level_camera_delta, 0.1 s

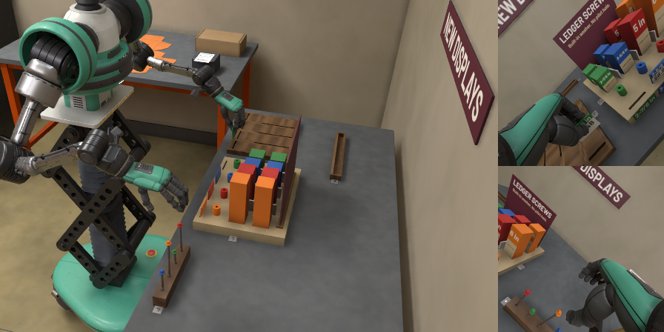R -162 751 935, 25 97 -1, 97 -25 -1, 65, tips 15 6 125, 21 87 126, 4 87 125, -12 87 122, -27 89 109. L -10 907 1595, 18 98 -3, -88 17 43, 0, tips 16 -41 124, 22 -54 127, 3 -52 124, -13 -48 122, -28 -50 110. Base. Camera 1804, 3 56 83, 100 -5 0

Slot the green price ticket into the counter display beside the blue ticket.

R500500500500500500501t500499500i500499500m500500500r500500500l500500500 L486497448503501493501t503467482i497523489m501506497r501505498l500500500 B500500500
